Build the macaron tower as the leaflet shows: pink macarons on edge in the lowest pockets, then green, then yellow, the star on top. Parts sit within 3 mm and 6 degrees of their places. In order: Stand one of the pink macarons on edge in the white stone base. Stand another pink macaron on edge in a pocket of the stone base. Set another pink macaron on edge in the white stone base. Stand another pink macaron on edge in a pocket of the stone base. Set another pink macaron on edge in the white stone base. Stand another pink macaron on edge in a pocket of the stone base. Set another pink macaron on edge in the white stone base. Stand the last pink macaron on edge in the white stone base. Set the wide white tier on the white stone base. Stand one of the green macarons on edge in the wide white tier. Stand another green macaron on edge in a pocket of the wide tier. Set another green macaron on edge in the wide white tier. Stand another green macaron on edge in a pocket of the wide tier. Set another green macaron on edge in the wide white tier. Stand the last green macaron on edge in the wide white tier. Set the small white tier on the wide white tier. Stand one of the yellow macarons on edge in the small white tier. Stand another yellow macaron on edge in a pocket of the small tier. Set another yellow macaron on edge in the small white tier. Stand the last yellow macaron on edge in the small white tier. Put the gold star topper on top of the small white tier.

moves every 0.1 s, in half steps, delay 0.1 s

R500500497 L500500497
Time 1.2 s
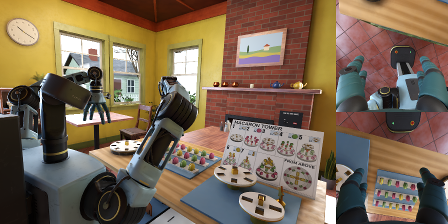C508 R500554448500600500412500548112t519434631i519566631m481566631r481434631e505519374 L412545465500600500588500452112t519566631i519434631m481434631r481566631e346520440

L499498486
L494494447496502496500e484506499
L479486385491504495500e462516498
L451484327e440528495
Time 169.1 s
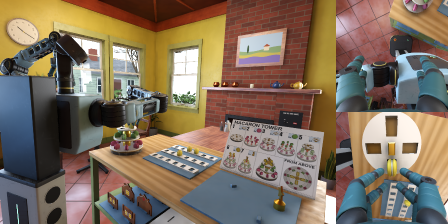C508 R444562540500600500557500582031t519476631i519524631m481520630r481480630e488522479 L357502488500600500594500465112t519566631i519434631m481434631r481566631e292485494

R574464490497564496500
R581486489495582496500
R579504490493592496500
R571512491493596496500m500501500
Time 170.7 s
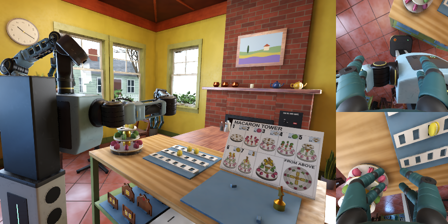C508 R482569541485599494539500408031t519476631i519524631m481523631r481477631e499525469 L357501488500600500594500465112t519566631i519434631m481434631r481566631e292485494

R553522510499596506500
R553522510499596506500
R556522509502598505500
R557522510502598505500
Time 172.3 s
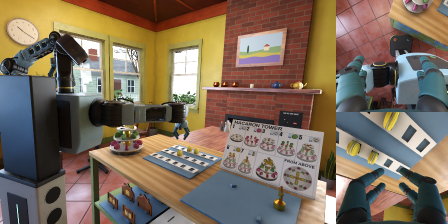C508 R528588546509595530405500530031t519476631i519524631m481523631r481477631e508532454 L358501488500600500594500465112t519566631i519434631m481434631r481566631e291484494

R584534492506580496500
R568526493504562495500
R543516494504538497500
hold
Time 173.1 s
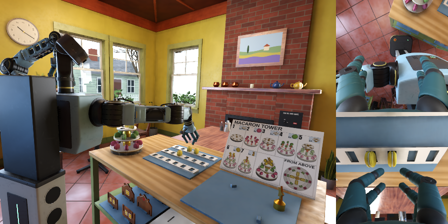C508 R542593545523594526426500567031t519476631i519524631m481523631r481477631e507534458 L358501488500600500594500465112t519566631i519434631m481434631r481566631e291484494

hold
hold
R496498498
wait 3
R498518499
R496540498
R496552498500502500500
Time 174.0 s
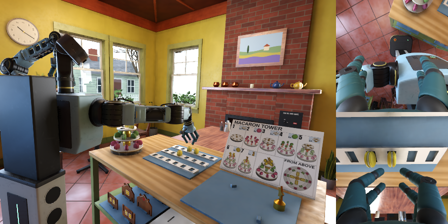C508 R542595545523594526426500567031t519476631i519524631m481523631r481477631e506535458 L358501488500600500594500465112t519566631i519434631m481434631r481566631e291484494

R498548499t500505500i500495500m500496500r500504500
R498538499
R498526499
R496514498t500505500i500495500m500496500r500504500
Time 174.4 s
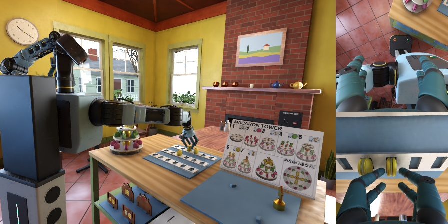C508 R542603545523594525426500567023t519480631i519520631m481520631r481480631e506538459 L358501488500600500594500465112t519566631i519434631m481434631r481566631e291484494

Ri500496500m500496500r500504500
R499500497t500501500i500499500m500499500r500501500
R499496497t500503499i500494498m500496499r500504499
R498474499t500504498i500492497m500494498r500505498
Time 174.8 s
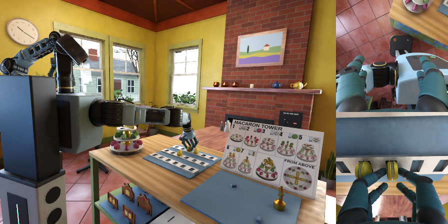C508 R542604545523594525426500567020t519482631i519519631m481517631r481483631e506538459 L358501488500600500594500465112t519566631i519434631m481434631r481566631e291484494

R492446498500496500500t500506498i500490497m500493498r500507498
R458418499500480500500e516460477
R420404501500458500500
R382408500500434500500
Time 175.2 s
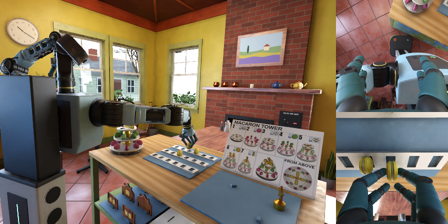C508 R538595545522594527422500563018t519483631i519517631m481511629r481489629e508533455 L358502488500600500594500465112t519566631i519434631m481434631r481566631e292485494

R362418499500414500500
R358430499500402500500
R360438498499398502500
R368444497497396501500
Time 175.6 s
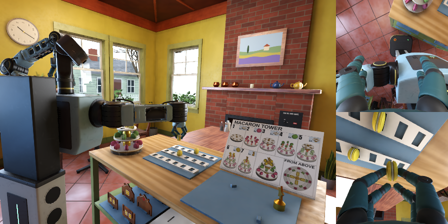C508 R516582545508594534402501520018t519483631i519517631m481510629r481490629e510529450 L358501488500600500594500465112t519566631i519434631m481434631r481566631e292485494

R375448496499396502500
R380448495499394502500
R384450492499394502500
R386450491499394502500
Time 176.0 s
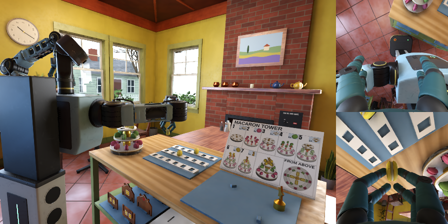C508 R495573545487594532408501461018t519483631i519517631m481510629r481490629e509528452 L358501488500600500594500465112t519566631i519434631m481434631r481566631e292485494

R389452490499396502500
R391452491499396502500e472486553
R392454489499396502500e466482555
R393452487501396503500
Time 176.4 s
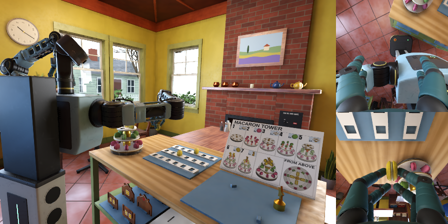C508 R476565543472594518446500416018t519483631i519517631m481510629r481490629e505526460 L358501488500600500594500465112t519566631i519434631m481434631r481566631e292485494

R393452486501396503500
R393450486499396502500
R391452486500396500500
R385462486500398500500
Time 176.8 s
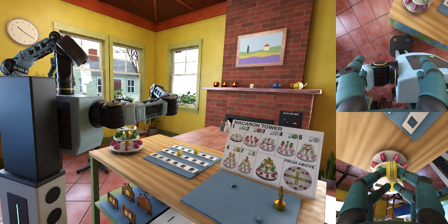C508 R458557541466594499504500400018t519483631i519517631m481510629r481490629e496522471 L358501488500600500594500465112t519566631i519434631m481434631r481566631e292485493

R376474484500398500500
R367486486500400500500
R364496487499404502500e399478564
R380510490499420502500e409482549
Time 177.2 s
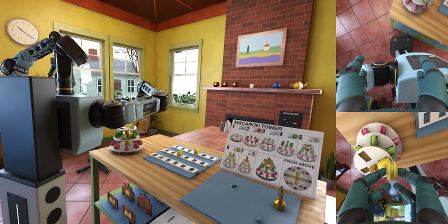C508 R438553538473594480560500420018t519483631i519517631m481510629r481490629e481520483 L357501488500600500594500465112t519566631i519434631m481434631r481566631e292485493

R404524491500440500500e427492535
R441540493502464501500e458510522
R471546495502482501500
R493536496
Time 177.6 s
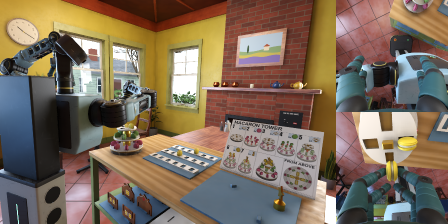C508 R422557537481594471583500444018t519483631i519517631m481510629r481490629e472520488 L357502488500600500594500465112t519566631i519434631m481434631r481566631e292485494

hold
hold
hold
hold
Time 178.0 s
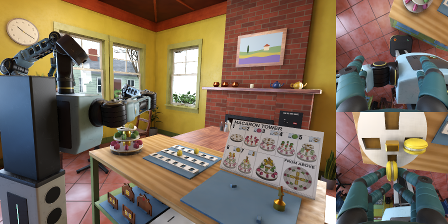C508 R422561537481594471584500446018t519483631i519517631m481510629r481490629e472521488 L357502488500600500594500465112t519566631i519434631m481434631r481566631e292485494

hold
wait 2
R504500495
hold
hold
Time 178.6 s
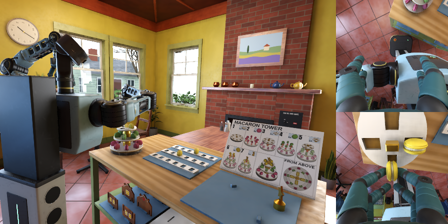C508 R422561537481594471584500445018t519483631i519517631m481510629r481490629e473521488 L357502488500600500594500465112t519566631i519434631m481434631r481566631e292485494

hold
hold
R499514497497500496500
R497526496496500494500
R497532496
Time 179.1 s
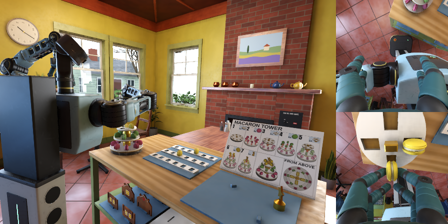C508 R422562537482594471584499445018t519483631i519517631m481510629r481490629e472522489 L357501488500600500594500465112t519566631i519434631m481434631r481566631e292485494

R499526497
R501518498
R501510498t500504499i500494498
R501504498500500500500t500501500i500498500
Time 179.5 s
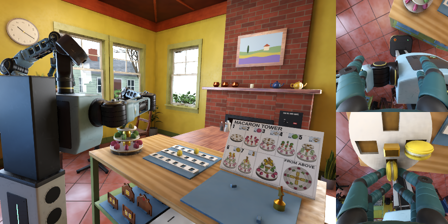C508 R422567537484594470584497445018t519483631i519517631m481510629r481490629e472523489 L357502488500600500594500465112t519566631i519434631m481434631r481566631e292485494

R501500498t500499500i500501500m500501500r500499500
R501496498t500497500i500503500m500504500r500496500
R502490496t500495500i500505500m500506501r500494501
R502470496t500494500i500506500m500509502r500490502
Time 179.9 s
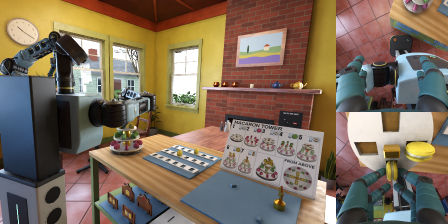C508 R422567537484594469584497445022t519481631i519519631m481512629r481488629e472523489 L357502488500600500594500465112t519566631i519434631m481434631r481566631e292485494

R506448496500502500500t500497500i500504500m500509502r500491502
R531436495500512500500r500492502
R563440493500526500500m500505501r500495501e542462474
R607460495500550500500e577468453
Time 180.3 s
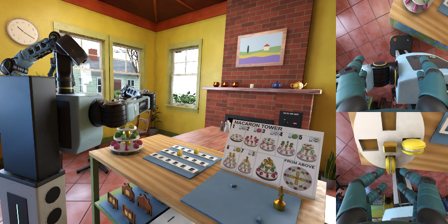C508 R424559537483594470582497442031t519477631i519524631m481521631r481479631e474519487 L357502488500600500594500465112t519566631i519434631m481434631r481566631e292485494

R637482494500572500500e599480435
R647500496500588500500
R642510496502596501500m500501500
R631520497502598501500
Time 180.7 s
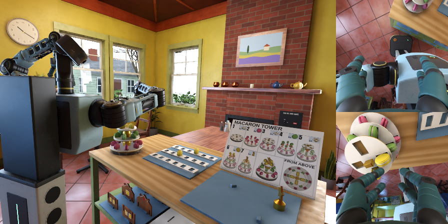C508 R446556537472594480551497414031t519477631i519524631m481523631r481477631e491517475 L358502488500600500594500465112t519566631i519434631m481434631r481566631e292485494

R622528497500598500500
R614534500500598500500
R611540501500598500500
R608542502501600498500
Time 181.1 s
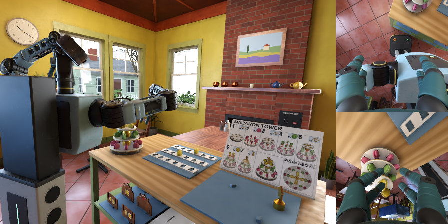C508 R466561537465594499496498400031t519477631i519524631m481523631r481477631e503520462 L357501488500600500594500465112t519566631i519434631m481434631r481566631e292485493

R606540501501600498500
R607540499501600498500
R607540499503598499500
R610540498503598499500
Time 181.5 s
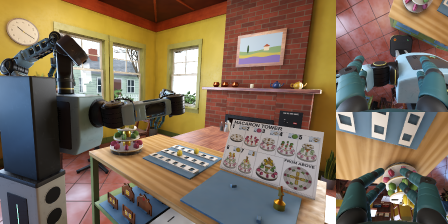C508 R485568538471594518441498419031t519477631i519524631m481524631r481477631e509523451 L358501488500600500594500465112t519566631i519434631m481434631r481566631e292485494

R610540498501598498500
R614540496501600498500
R616542495501600498500
R619544494501600498500
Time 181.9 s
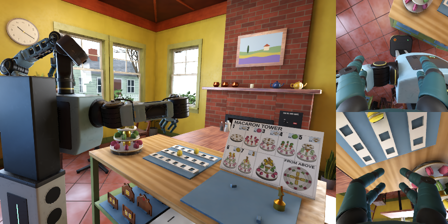C508 R505575539486594531407498464031t519477631i519524631m481524631r481477631e512525444 L358501488500600500594500465112t519566631i519434631m481434631r481566631e292485494

R622544491501600498500
R631548491499600497500
R638550487499598497500
R640552487500592496500
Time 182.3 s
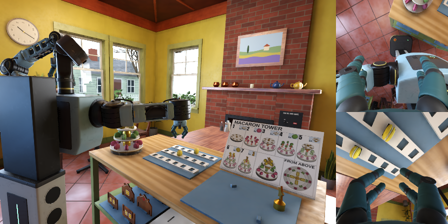C508 R526583538506594533402498522031t519477631i519524631m481524631r481477631e512527444 L358501488500600500594500465112t519566631i519434631m481434631r481566631e292485494

R636550487500582496500
R610542489500562496500
R580530491499542497500e485508539
R546516493499522497500
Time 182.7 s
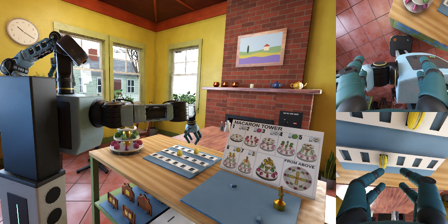C508 R548592535520594527421499562031t519477631i519524631m481524631r481477631e510530450 L358501488500600500594500465112t519566631i519434631m481434631r481566631e292485494

hold
hold
hold
hold
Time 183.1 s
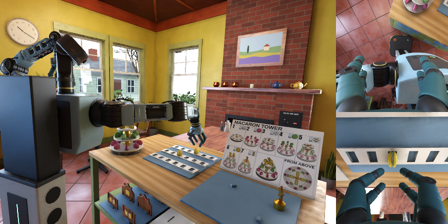C508 R553593535523594525425500567031t519477631i519524631m481524631r481477631e510530452 L358501488500600500594500465112t519566631i519434631m481434631r481566631e292485494

hold
hold
R496496500
R493496501
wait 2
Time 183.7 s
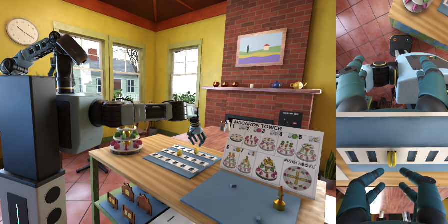C508 R552593535523594525425500567031t519477631i519524631m481524631r481477631e509530452 L358501488500600500594500465112t519566631i519434631m481434631r481566631e292485494

hold
R499520497
R501540498502502501500
R501552498
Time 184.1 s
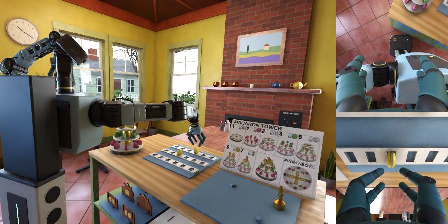C508 R552596535523594525426500567031t519477631i519524631m481524631r481477631e509531452 L358501488500600500594500465112t519566631i519434631m481434631r481566631e292485494

R499548497t500505500i500495500m500495500r500505500
R498538499501500498500
R496528498t500505500i500495500m500495500r500505500
Rt500504500i500495500m500495500r500505500
